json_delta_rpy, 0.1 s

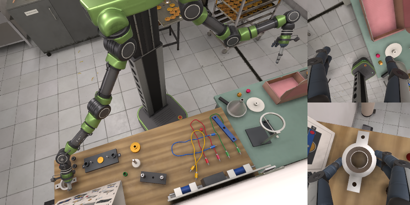R 259 -911 874, -2 -52 -85, -100 3 0, 71, tips 0 -44 145, 12 44 146, -12 44 146. L 457 701 1069, 4 4 -100, 69 -73 0, 126, tips 0 75 145, 12 -74 147, -12 -74 147. Base. Camera 747 -428 2047, -45 22 -87, 58 81 -10

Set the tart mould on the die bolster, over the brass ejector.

{"right": {"position": {"x": 0.2, "y": -0.4, "z": 1.9}, "grip": 0.43, "index": {"index_x": 0.0, "index_y": -1.5, "index_z": -1.1}, "middle": {"middle_x": 0.0, "middle_y": -1.5, "middle_z": -1.1}}}
